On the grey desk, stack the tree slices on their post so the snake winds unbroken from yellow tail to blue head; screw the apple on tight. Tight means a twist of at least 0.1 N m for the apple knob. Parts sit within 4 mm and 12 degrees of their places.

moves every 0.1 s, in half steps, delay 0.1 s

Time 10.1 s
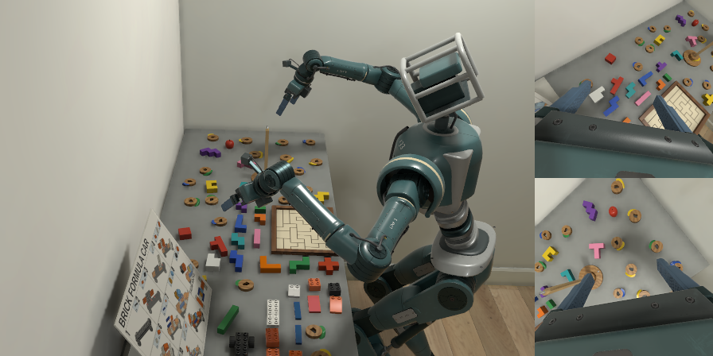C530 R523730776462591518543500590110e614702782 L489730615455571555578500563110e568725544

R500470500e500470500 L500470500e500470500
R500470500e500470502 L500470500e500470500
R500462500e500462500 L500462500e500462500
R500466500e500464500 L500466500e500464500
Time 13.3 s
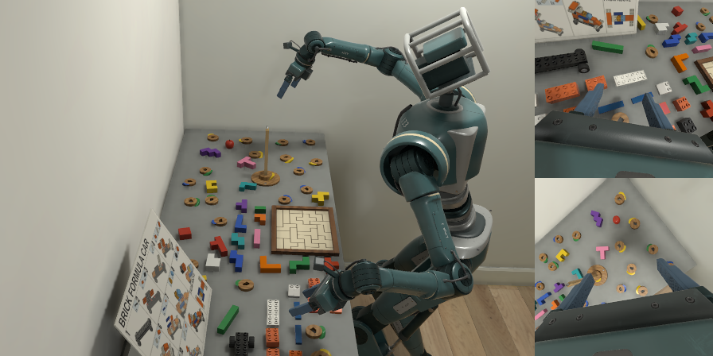C530 R523715776462591518543500590110e614685782 L530763544434567534546499589069e626752561

L545526414
L542526417500500502500
L533528436
L522528458500498500500
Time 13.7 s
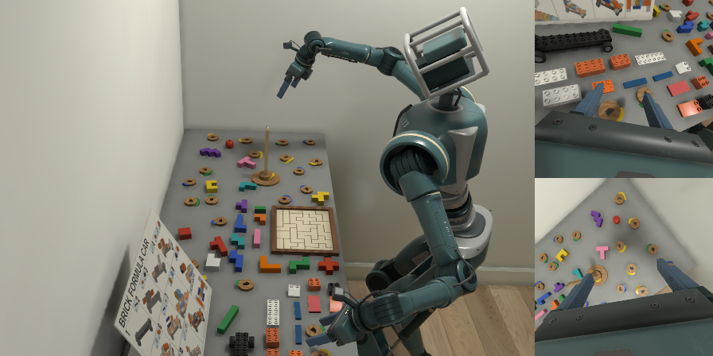C530 R523715776462591518543500590110e614685782 L539769526434567535546500589069e628749559

L509516479
hold
L498500500
hold
L500504500
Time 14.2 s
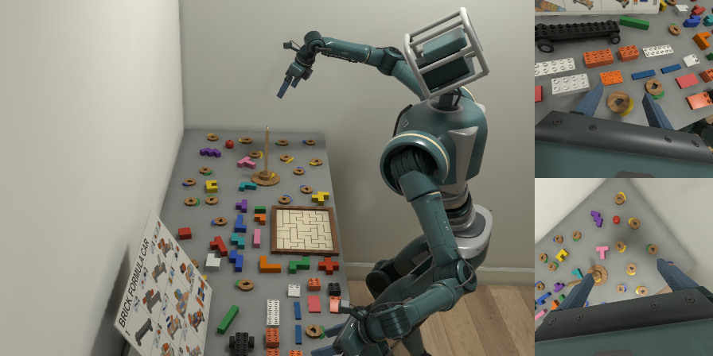C530 R523715776462591518543500590110e614685782 L541772522434567534546500589069e627748558

L500522502e496514509
L499542504
L500546502
L500538500
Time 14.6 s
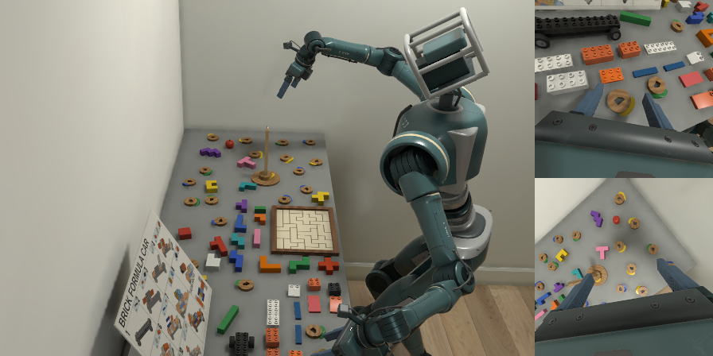C530 R523715776462591518543500590110e614685782 L541777523434567534545500589069e626751559

L500524500
L500510502500498500500
hold
hold
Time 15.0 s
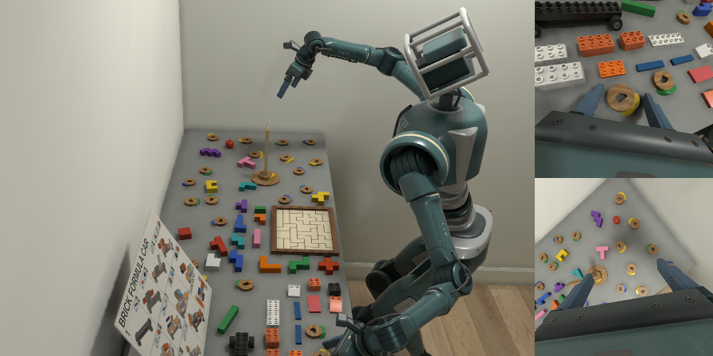C530 R523715776462591518543500590110e614685782 L541783523434567534545500589069e626752561

hold
L500500498500500500479
hold
L500500500
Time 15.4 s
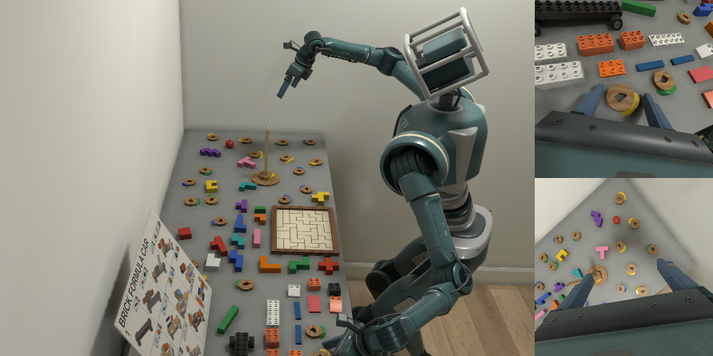C530 R523715776462591518543500590110e614685782 L541783523433567534545500589063e626752561

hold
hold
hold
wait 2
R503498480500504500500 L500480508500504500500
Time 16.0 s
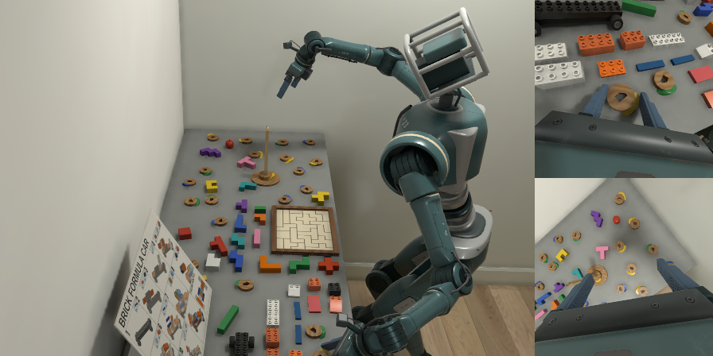C530 R523715776462591518543500590110e614685782 L541783523433567534545500589054e626752561

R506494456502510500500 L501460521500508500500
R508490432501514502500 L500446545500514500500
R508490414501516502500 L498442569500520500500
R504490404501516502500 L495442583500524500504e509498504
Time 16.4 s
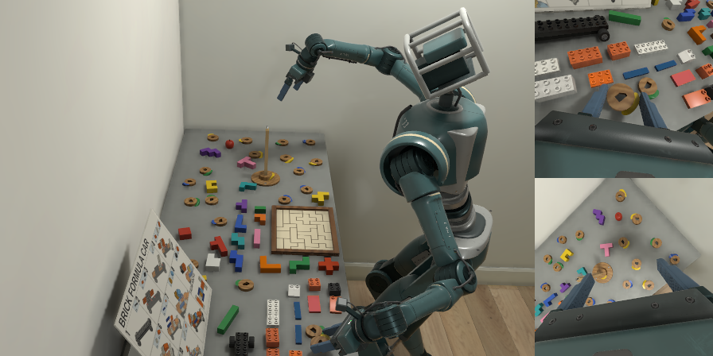C530 R524714765463590522551500586110e613684781 L541774530436567538552500586055e628750560

R500490403501516502500 L492450588502524500500
R496492403502516500500 L489454592502524500500
R494494402502514500500 L487456593502522500500
R491494406501514502500 L483458591500520500500
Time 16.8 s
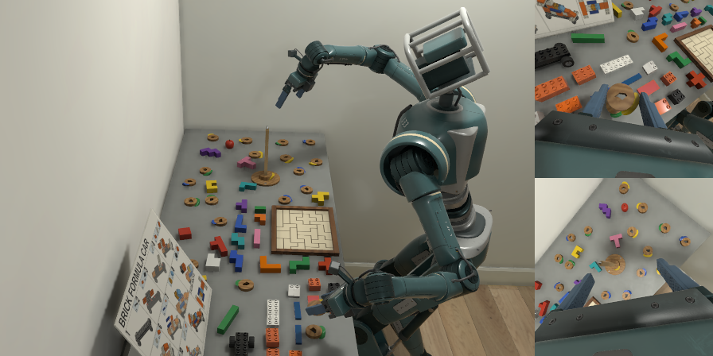C530 R524712744464589528561499579110e604680773 L539762550444567549566500575054e630750561

R489496405500512502500 L481456590500520500500
R486498402500510502500 L479456590502522500500
R485500404501510502500 L476458587502520500500
R485502404502508500500 L473458588502518500500
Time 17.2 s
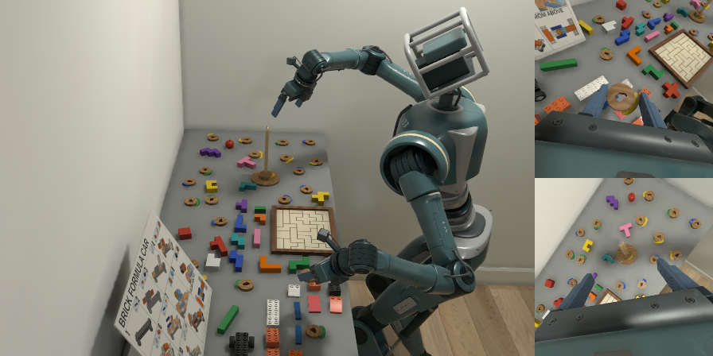C530 R521711722465588532568500574110e593677760 L535753569452567557577500564054e626749558

R483504406502506500500 L472460586500518500500
R483506404501504502500 L468460585500516500500
R483508406501502502500 L464458584500516500500
R487508425501502502500 L462458584502516500500
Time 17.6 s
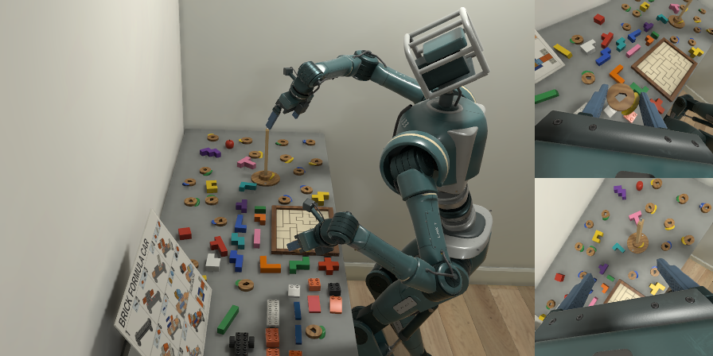C530 R517712701466587535571499570110e584675742 L528744588460567562584500554054e616747553

R491508449501502502500 L461462579501516502500
R495504476 L470472559500516502500
L479482538500514500500
R500500500 L490492518
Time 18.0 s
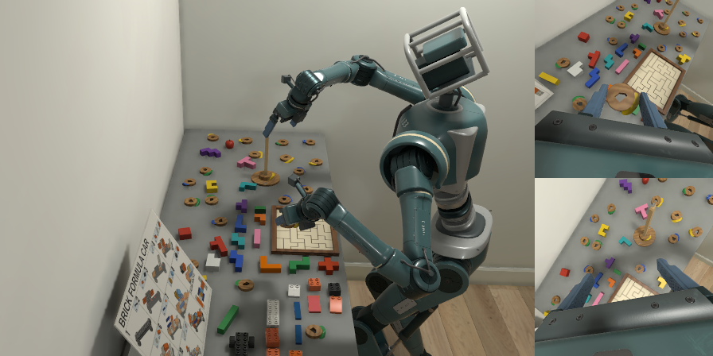C530 R515713692466587537572499570110e580675731 L521737603468567567590500543054e600741547

hold
hold
hold
hold
B501498500
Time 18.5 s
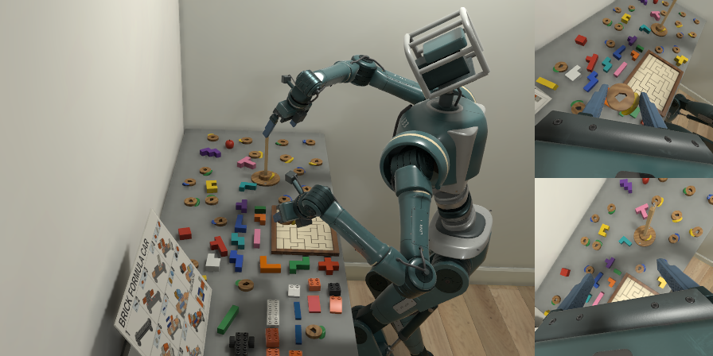C530 R515713692466587536572499570110e580675731 L520736605469567568591500542054e597739547

B502494500
B504489500
B507485500
B509481500
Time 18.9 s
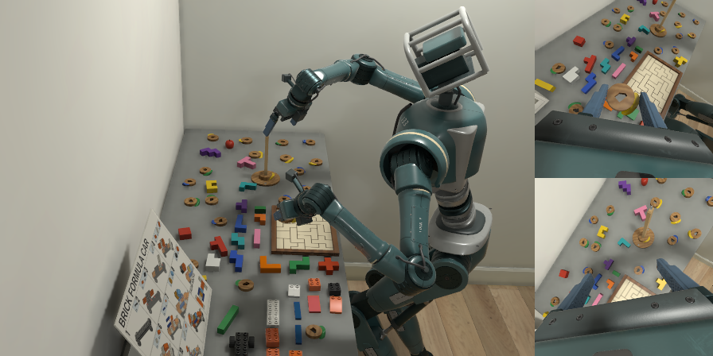C530 R516713695466587536572499570110e580675733 L521736608469567568591500542054e597739549

B511478500
B512475500
B513471500
B514468500
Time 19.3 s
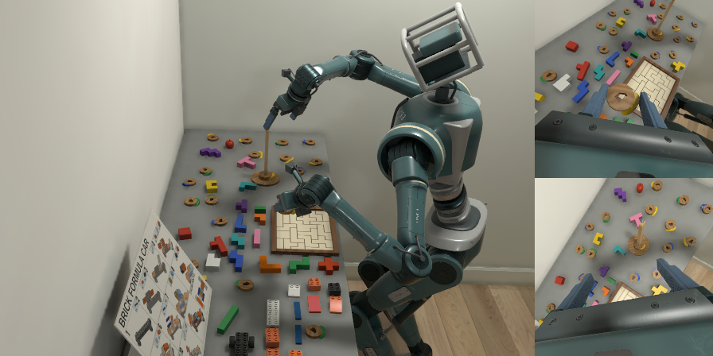C530 R516713706466587536572499570110e580675744 L521736619469567568591500542054e597739560

B515466500
B516465500
B517464500
B517463500
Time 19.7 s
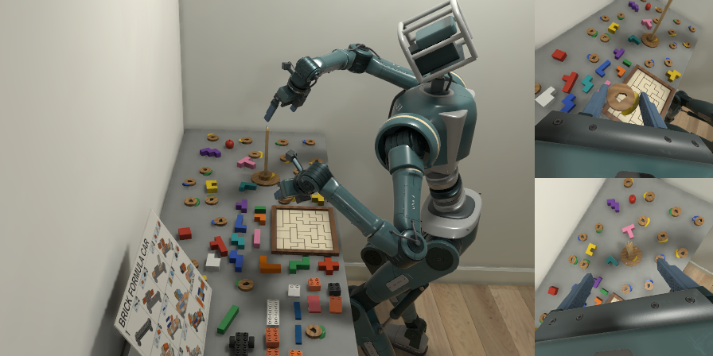C530 R516713723466587536572499570110e581675760 L521736636469567568591500542054e598739576

B517463500
B518463500
B517464500
B516465501
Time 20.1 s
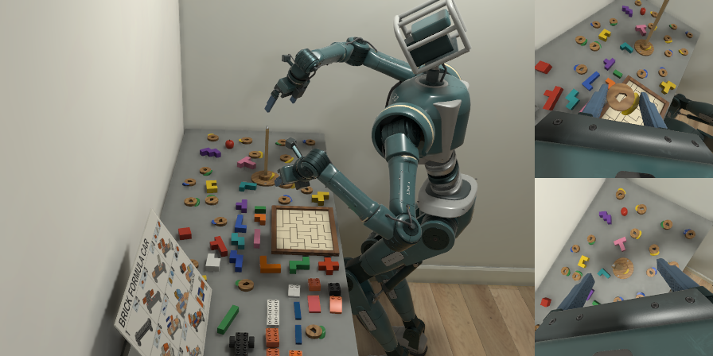C530 R516713741466587536572499570110e581675778 L521736654469567568591500542054e598739594

B516466501
B515468500
B513471499
B512474500
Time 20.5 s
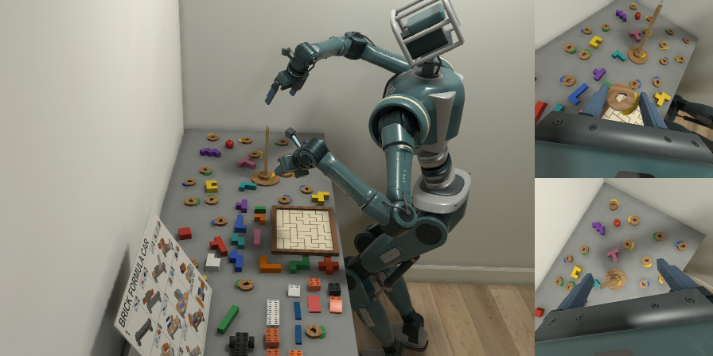C530 R516713757466587536572499570110e581675794 L522736670469567568591500542054e598739610

B511477500
B509481500
B506485500
B505489500
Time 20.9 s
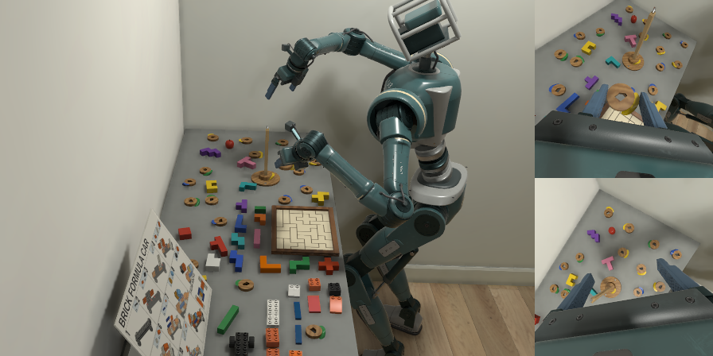C530 R517713768466587536572499570110e581675806 L522736681469567568591500542054e599739622

B503494500
hold
hold
hold
